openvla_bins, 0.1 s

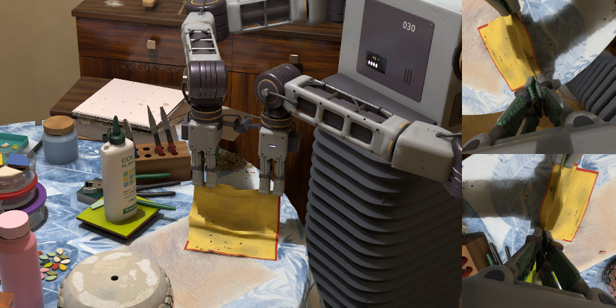R -55 51 1488, -4 86 50, -20 49 -85, 2. L 86 67 1468, -3 87 49, 20 -48 85, 3. Camera 1659, 3 -87 -50

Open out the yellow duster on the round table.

130 132 141 128 128 128 0 129 132 141 128 128 128 12
